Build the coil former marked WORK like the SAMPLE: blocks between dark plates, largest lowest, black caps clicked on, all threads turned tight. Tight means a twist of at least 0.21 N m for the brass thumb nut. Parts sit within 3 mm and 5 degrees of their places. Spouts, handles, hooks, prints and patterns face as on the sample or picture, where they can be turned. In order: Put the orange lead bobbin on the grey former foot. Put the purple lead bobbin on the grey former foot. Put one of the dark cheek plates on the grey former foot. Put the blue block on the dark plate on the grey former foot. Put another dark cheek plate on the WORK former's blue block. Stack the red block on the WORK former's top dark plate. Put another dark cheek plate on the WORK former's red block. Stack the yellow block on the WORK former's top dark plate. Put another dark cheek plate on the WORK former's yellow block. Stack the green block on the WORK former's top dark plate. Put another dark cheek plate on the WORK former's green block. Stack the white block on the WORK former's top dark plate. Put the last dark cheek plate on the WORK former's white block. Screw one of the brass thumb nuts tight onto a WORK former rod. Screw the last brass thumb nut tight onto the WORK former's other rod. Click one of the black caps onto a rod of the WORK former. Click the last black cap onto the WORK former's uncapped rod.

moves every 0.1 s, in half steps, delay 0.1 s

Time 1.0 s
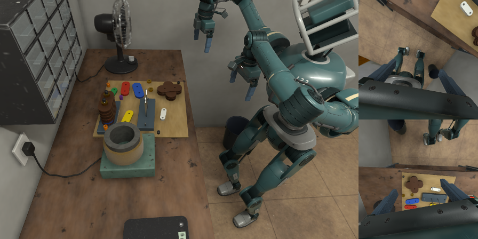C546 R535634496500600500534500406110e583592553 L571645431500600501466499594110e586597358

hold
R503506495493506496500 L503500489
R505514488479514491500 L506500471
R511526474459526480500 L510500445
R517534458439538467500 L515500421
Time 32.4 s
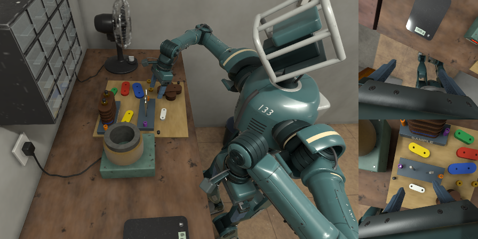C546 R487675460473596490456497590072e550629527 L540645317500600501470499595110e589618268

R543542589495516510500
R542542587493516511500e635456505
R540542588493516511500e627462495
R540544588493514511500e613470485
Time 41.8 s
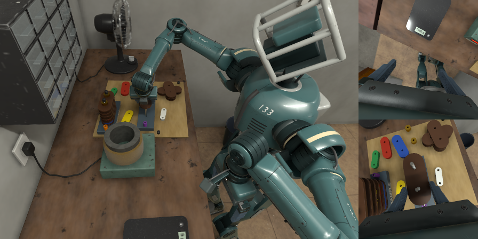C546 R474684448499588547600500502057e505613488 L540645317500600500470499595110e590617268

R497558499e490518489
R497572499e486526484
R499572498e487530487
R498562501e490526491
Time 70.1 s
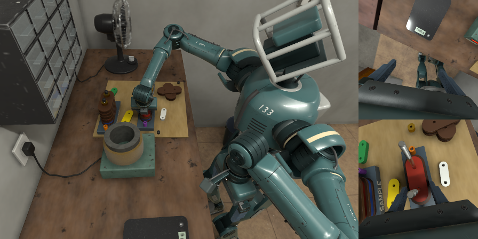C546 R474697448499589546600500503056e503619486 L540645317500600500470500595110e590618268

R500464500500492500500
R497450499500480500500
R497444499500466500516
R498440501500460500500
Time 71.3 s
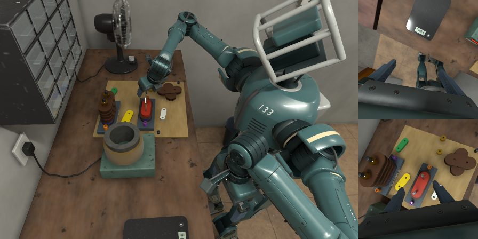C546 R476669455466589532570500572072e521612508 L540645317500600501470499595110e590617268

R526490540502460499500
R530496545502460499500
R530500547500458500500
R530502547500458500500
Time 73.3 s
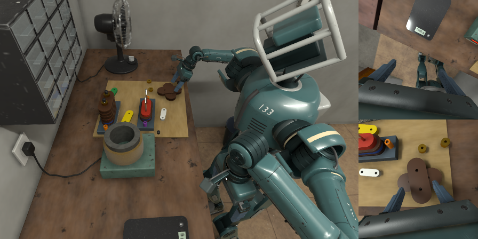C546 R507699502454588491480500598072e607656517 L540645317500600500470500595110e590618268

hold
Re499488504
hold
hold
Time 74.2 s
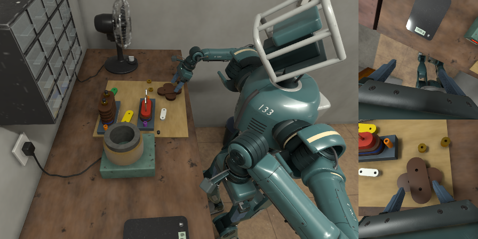C546 R507700502454588491480500598072e607653518 L540645317500600500470500595110e590617268

R501522502e500482506
R500514500e499488504
Re500498500
hold
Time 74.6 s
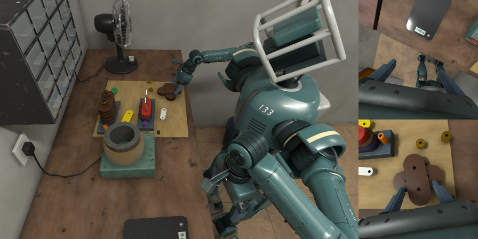C546 R507704502454588491481500598072e607650519 L540645317500600500470499595110e590617268

R502500499500500500460
R502500499500500500460
R500500500500500500460
R500500500500500500460
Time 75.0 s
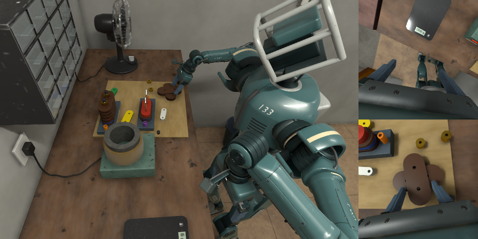C546 R508704502454588491481500598059e607651519 L540645317500600500470500596110e590617268

R500500500500500500490
R500500500500500500490
R500500500500500500490
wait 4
R497486497500496500500e492478509
R493472492500490500500e487460517
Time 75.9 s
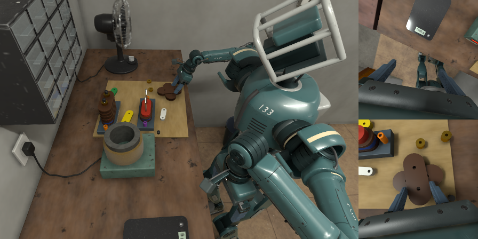C546 R507703502454588490480500598057e607649519 L540645317500600500470500595110e590617268

R487466479500478500500
R482468470500468500500
R478470465500462500500
R478472465500462500500
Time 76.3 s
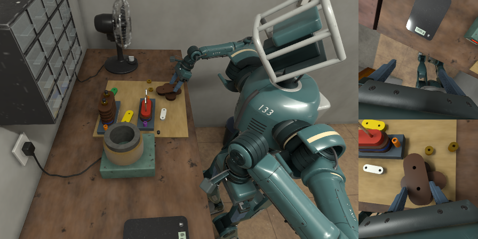C546 R504696496457588481459500591057e600644523 L540645317500600500470500595110e590618268

R478470465501462502500e456496515
R480470465501460502500e456502513
R480470465500460500500e452500514
R480470465500462500500
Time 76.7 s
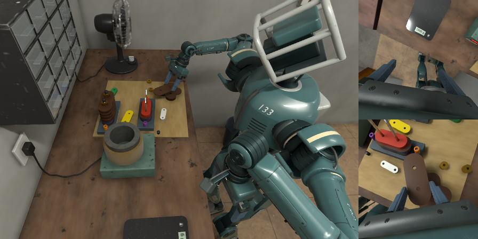C546 R499690489465588469434500576057e591643527 L540645317500600500470500596110e590617268

R478470465500462500500
R480470467500462500500
R480470467501462502500
R480472467501462502500
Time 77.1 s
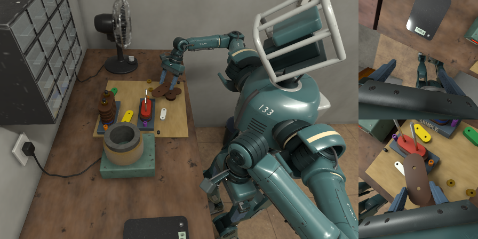C546 R495683481475588461416500554057e579640529 L540645317500600500470500595110e590617268

R478472467500460500500
R479470469500460500500
R481470468500462500500
R481470468500462500500
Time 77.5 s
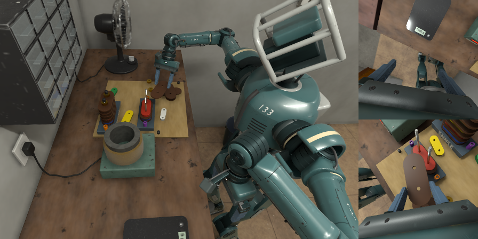C546 R490677474487588455404500527057e565637529 L540645317500600500470500595110e590617268

R481470468500462500500
R482472470500464500500
R486478477500472500500
R490486484500482500500
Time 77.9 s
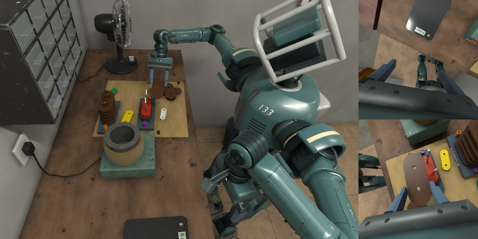C546 R486671468500588453400500501057e553633528 L540645317500600500470500595110e590617268

R495492491498490501500
hold
R500500500500500500500
hold
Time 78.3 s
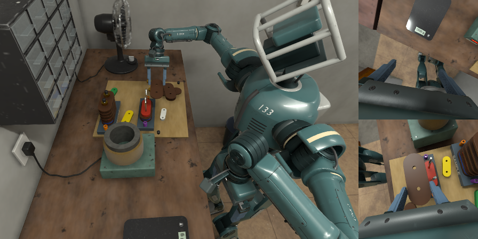C546 R486670466501588453400500497057e551633527 L540645317500600500470500595110e590617268

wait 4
R487500494
R473500488
R458500481
R453500478
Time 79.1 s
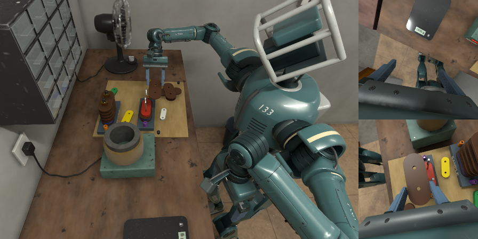C546 R482671465502588453400500497057e545631525 L540645317500600500470500595110e590617268

R458502481
R470506485499502503500
R482512491
R495518497
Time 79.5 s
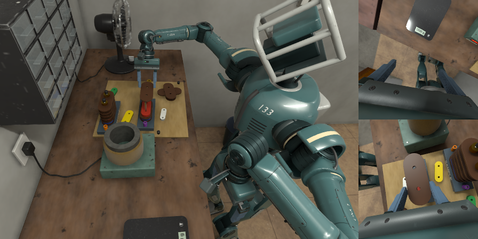C546 R473672461501588452400500498057e539629523 L540645317500600500470500595110e590617268

R500530500
R500540500
R500538500
R500530500
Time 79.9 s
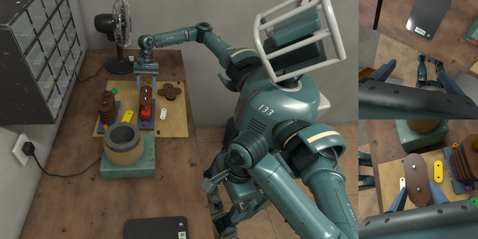C546 R473679461501588452400499498057e539630523 L540645317500600500470500595110e590617268

hold
R500504500
hold
hold
R500516500499500498500
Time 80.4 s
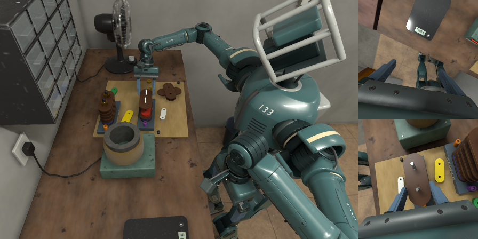C546 R473682461500588452400499498057e539631523 L540645317500600500470500595110e590617268

R500534500
R500548500
R498554501
R498542501
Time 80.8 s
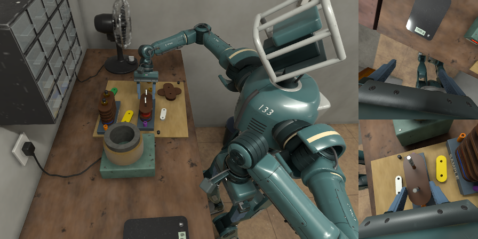C546 R473691461501588452400500497057e538631522 L540645317500600500470500595110e590617268

R500526500500500500513
R500512500
hold
hold
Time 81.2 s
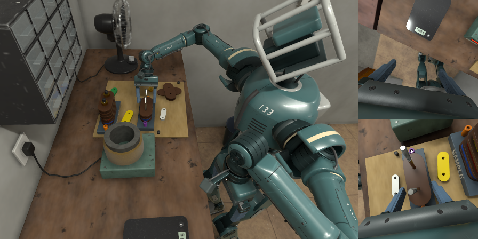C546 R473695461501588452400500497070e538632522 L540645317500600500470500595110e590617268

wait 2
R501482502
R500462506500502500482
R498436520501504502500
R496418533500506500500
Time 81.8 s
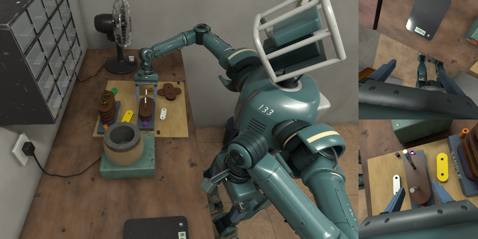C546 R473687463500588452400500499058e540631523 L540645317500600501470500595110e590617268

R487408530500508500500
R472410516500510500500
R446434484502510499500
R428468457502510499500
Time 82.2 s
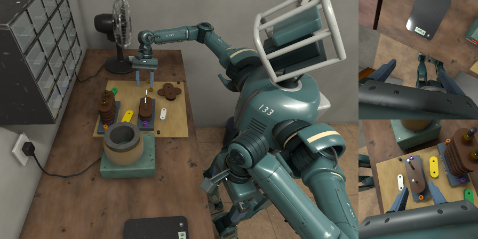C546 R469670466497588452400500505052e537629522 L540645317500600500470500595110e590617268

R425512445500510500500
R435548450500510500500e442492460
R457578466500510500500
R475596481501510502500
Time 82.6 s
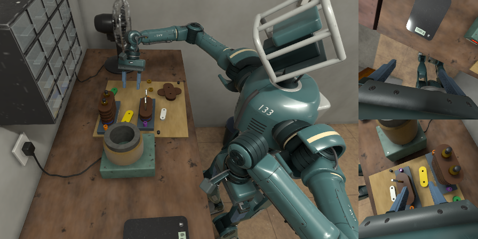C546 R454675456495588453401500512052e524628514 L540645317500600500470500595110e590618268

R490606495501508502500
R496600499500508500500
R500576500
R500550500500504500500
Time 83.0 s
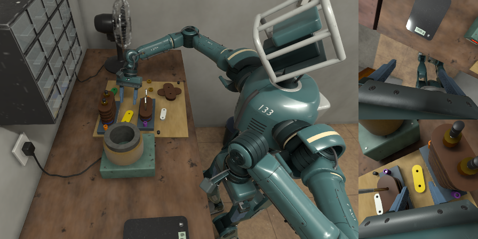C546 R452696454492588454402501518052e522633512 L540645317500600500470500595110e590618268

R500524500
R500510500
hold
hold
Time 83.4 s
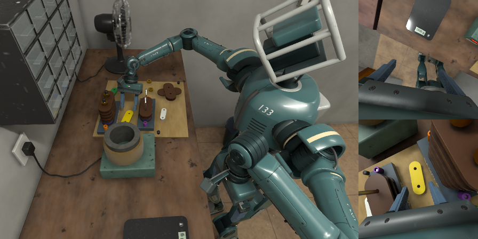C546 R452701454491588454402500519052e522634512 L540645317500600500470500595110e590618268

hold
R501508497500500500495
R500518494
R499528492
R499530492500502500500
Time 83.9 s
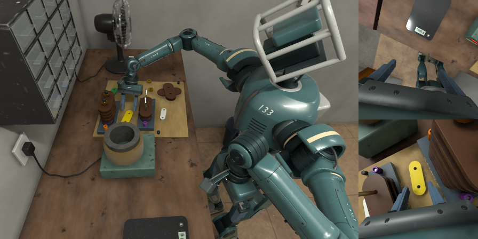C546 R452704453491588454402500519047e521635511 L540645317500600500470500595110e590618268

R501528496
R501522497
R500514500
hold
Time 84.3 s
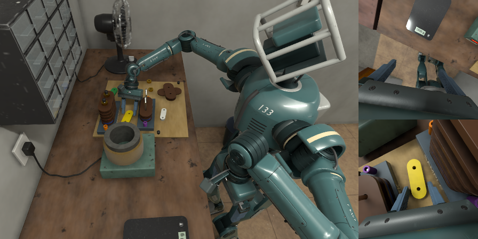C546 R452709452491588454402500520047e521636510 L540645317500600500470500595110e590618268

hold
R500498500501500502460
R500498500501500502460
R500500500500500500460
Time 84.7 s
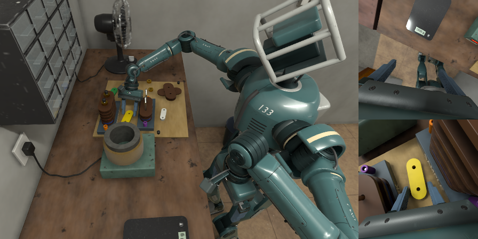C546 R452709452490588454402500520038e521636511 L540645317500600500470500595110e590618268

R500500500500500500490
R500500500500500500490
R500500500500500500490
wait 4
R500484500
R500464500500498500500
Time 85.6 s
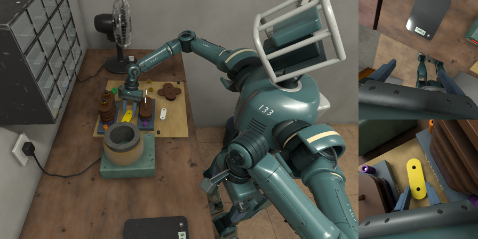C546 R452709452491588454402500520037e521636511 L540645317500600500470500595110e590618268

R500438500500496500500
R502418499500492500500
R504402499500490500500e504472507
R504400501499490498500e504470501
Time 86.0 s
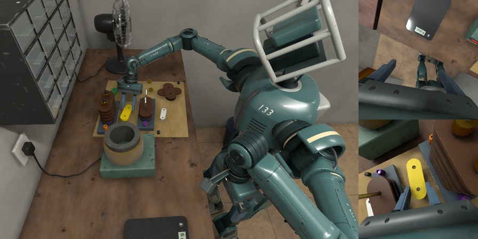C546 R452694452492588454401499516037e523631512 L540645317500600500470500595110e590617268

R508400504499488498500
R515404506500488500500
R536414513500488500500
R558434521500488500500
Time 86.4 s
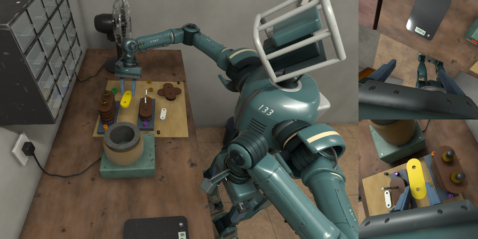C546 R455673453496588453400500508037e525627514 L540645317500600501470499595110e590618268

R573468528500488500500
R578498531499488498500
R563516523499492498500
R541520514500494500500
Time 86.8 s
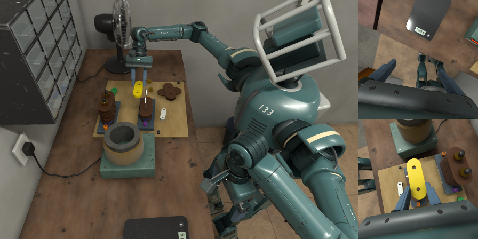C546 R471668460500588453400500499037e536629521 L540645317500600500470499595110e590618268

R519514506
hold
R500502500
hold
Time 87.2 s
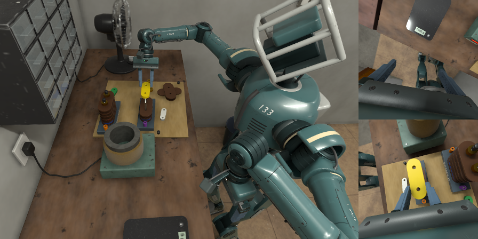C546 R474669460501588453400499497037e539630522 L540645317500600500470500595110e590618268

R500502500
R498510501
R498522501502500499500
R499536498
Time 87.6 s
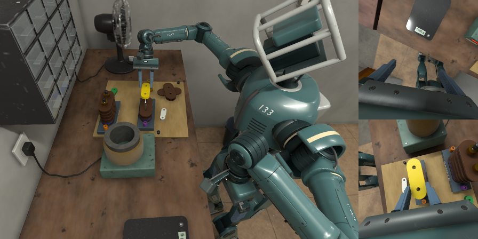C546 R473672461501589454400500497037e538630522 L540645317500600500470500595110e590618268

R499546498
R500544500
R501532502
R500516500
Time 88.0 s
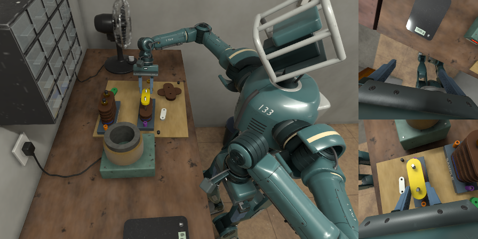C546 R473681460501589454400500497037e539631522 L540645317500600500470500595110e590618268

R500506500
hold
hold
R500514500
R500530500
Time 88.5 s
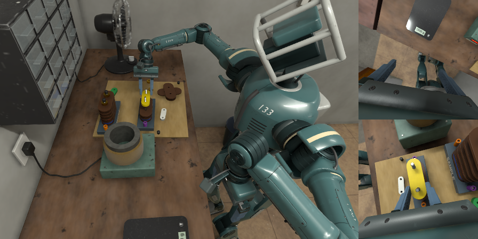C546 R473682460501589454400500497037e539631522 L540645317500600500470499595110e590618268

R498542501
R498546501
R499538498
R499524498500500500513
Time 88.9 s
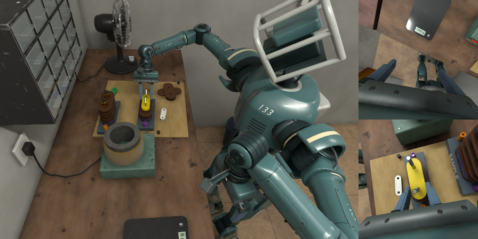C546 R473691461501589454400500497037e538632522 L540645317500600500470500595110e590618268

R500510500
hold
hold
hold
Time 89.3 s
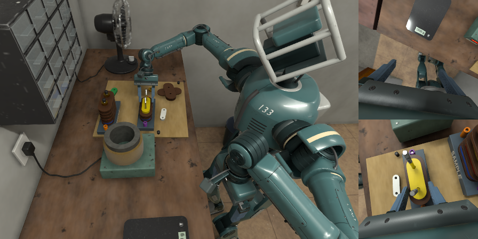C546 R473693460501589454400500497050e538632522 L540645317500600500470500595110e590618268

hold
R501482502
R503464508
R511452528500496500500
R524452553500492500522
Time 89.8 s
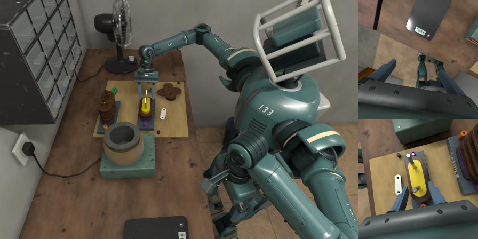C546 R474686463502589454400500496050e540632523 L540645317500600501470499595110e590618268

R538478574498490501500
R547510583498490501500
R551532584499492498500e565510518
R553540581499492498500e560512516 Le497504499
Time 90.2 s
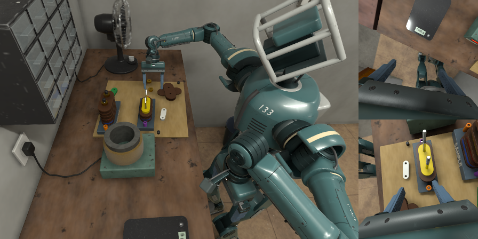C546 R484686480505589454401500490072e553632528 L540645317500600501470499595110e589618268

R551542582500492500500
R551542582500492500500
R550544580499492498500
R546538573500494500500
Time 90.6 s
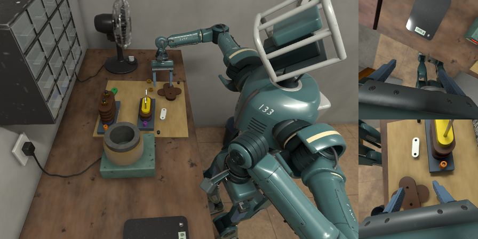C546 R495695498508588454401500484072e564634530 L540645317500600501470500596110e589618268

R536528557500494500500
R526518540
R511510520
hold
